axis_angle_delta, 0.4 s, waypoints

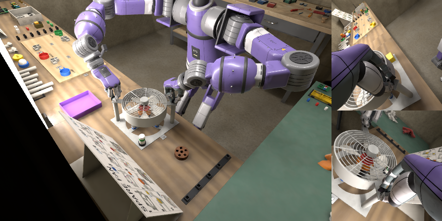R 512 -49 149, 0 1 -100, -12 99 0, 4, tips 15 36 124, 24 55 125, 6 57 125, -10 43 56. L 335 134 149, 0 -1 -100, 3 100 -1, 4, tips 15 -36 124, 24 -56 125, 6 -54 126, -10 -43 56. Base. Camera 841 567 727, -52 -49 -70, -72 70 4

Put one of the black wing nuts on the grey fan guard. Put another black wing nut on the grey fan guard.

right position: -0.1 0.1 -0.6; rotation: 0.00 0.00 -1.00 5.3; gripper: 0.0; thumb: 0.1 0.8 -0.3; index: -0.1 -0.4 -0.2; middle: 0.0 -0.6 -0.3; ring: 0.0 0.0 0.0
left position: -0.1 0.0 -0.7; rotation: -0.01 -0.01 -1.00 5.2; gripper: 0.0; thumb: 0.1 -1.2 -0.4; index: -0.2 0.9 -0.3; middle: 0.0 0.5 -0.2; ring: 0.0 0.0 0.0
base: 0.0 0.0 0.0
